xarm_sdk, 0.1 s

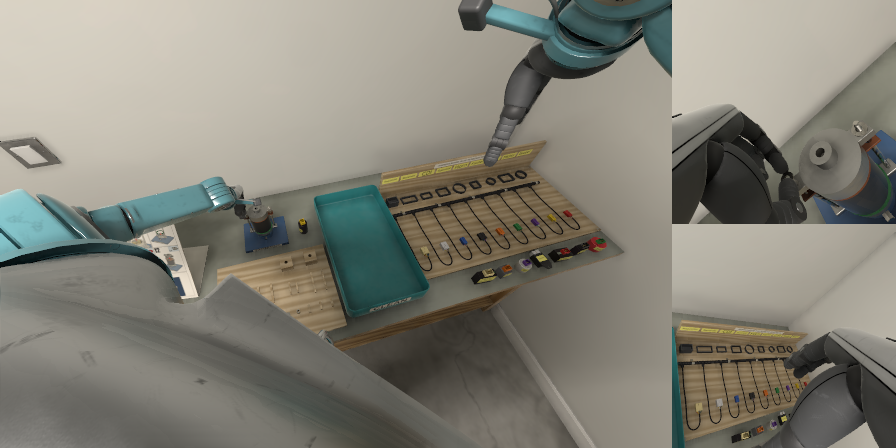R 458 22 577, 0 0 -100, 100 0 0, 96, tips 15 -12 123, 21 106 124, 4 106 125. L 362 580 146, 2 1 -100, -67 -74 -2, 2, tips 17 -35 106, 18 -59 108, 7 -44 67. Base. Camera 76 41 781, 51 33 -79, 55 -84 0
right.set_servo_cartesian([458.4, 21.8, 576.9, -180.0, 0.0, 90.0])
right.set_gripper_position(850)
right.move_thumb(15.0, -12.0, 123.1)
right.move_index(21.2, 105.6, 124.3)
right.move_middle(4.0, 106.3, 125.3)
left.set_servo_cartesian([361.6, 579.6, 145.9, -178.6, -0.6, -41.9])
left.set_gripper_position(15)
left.move_thumb(17.5, -34.7, 106.4)
left.move_index(18.2, -58.9, 108.1)
left.move_middle(6.6, -44.0, 67.0)
base.move(0.0, 0.0, 0.0)

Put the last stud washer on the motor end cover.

left.set_servo_cartesian([361.7, 579.2, 143.8, -178.6, -0.7, -41.8])
left.set_gripper_position(4)
left.move_thumb(17.6, -36.8, 105.5)
left.move_index(18.2, -56.9, 107.1)
left.move_middle(6.6, -44.3, 66.8)
base.move(0.0, -0.2, 0.0)
